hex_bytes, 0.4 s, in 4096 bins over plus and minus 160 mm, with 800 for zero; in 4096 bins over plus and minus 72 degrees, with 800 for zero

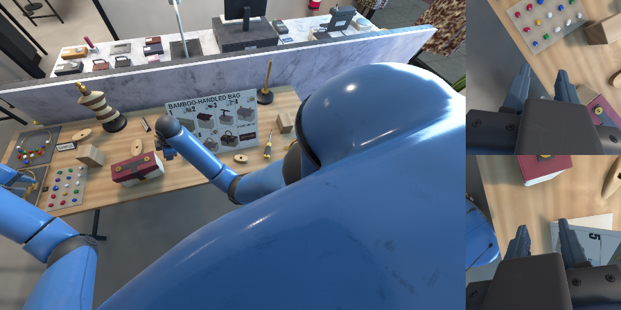R -276 634 362, -32 94 12, -29 -22 93, 40. L -687 536 182, -30 93 21, 47 -5 88, 36. Base. Head -39 61. Camera 1658, 0 87 49, 100 0 0

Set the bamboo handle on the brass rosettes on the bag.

2D27786E37AB7698159228008008008008008009EF800800800800800
